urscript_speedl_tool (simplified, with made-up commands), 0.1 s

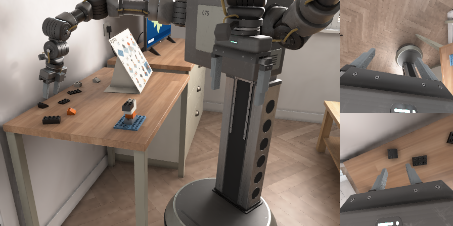R -504 445 1218, -28 95 11, 37 0 93, 50. L 147 209 609, 0 100 0, -62 0 79, 110. Base. Camera 516, 1 40 92, 100 -2 0

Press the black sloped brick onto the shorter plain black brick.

right: speedl(in_tool([0.070, -0.009, 0.064, -0.04, 0.00, 0.16]), a=5)
right: rq_move(138)
left: speedl(in_tool([0.000, 0.000, 0.000, 0.00, 0.00, 0.00]), a=5)
left: rq_move(0)
set_base([0.000, 0.000, 0.00])
